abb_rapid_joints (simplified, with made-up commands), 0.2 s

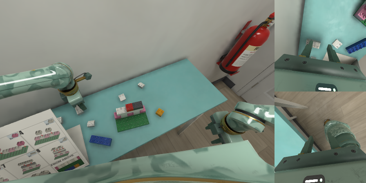R joints 58 87 -107 138 -155 70 -42, 202 -343 72, 1 1 -100, -100 3 -1, 48. L joints 75 44 -99 102 95 -85 20, 430 210 82, 1 0 -100, -92 -40 -1, 48. Torso joints 397. Base. Head -9 57. Camera 115 -10 620, 53 -8 -84, -15 -99 0
T_ROB_R: MoveAbsJ [58.5,86.6,-106.8,138.2,-155.0,69.5,-42.3], v10, fine, tool0;
T_ROB_R: g_MoveTo 48.4;
T_ROB_L: MoveAbsJ [74.9,43.5,-98.8,101.6,95.0,-84.9,20.3], v10, fine, tool0;
T_ROB_L: g_MoveTo 48.4;
Set_torso [397.0];
Set_base [0.0,0.0,0.0];
Set_head [-8.6,57.3];

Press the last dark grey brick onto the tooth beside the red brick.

T_ROB_R: MoveAbsJ [58.4,86.6,-106.8,138.3,-155.2,69.6,-42.2], v10, fine, tool0;
T_ROB_L: MoveAbsJ [78.0,48.1,-98.6,106.0,98.1,-87.2,28.2], v150, fine, tool0;
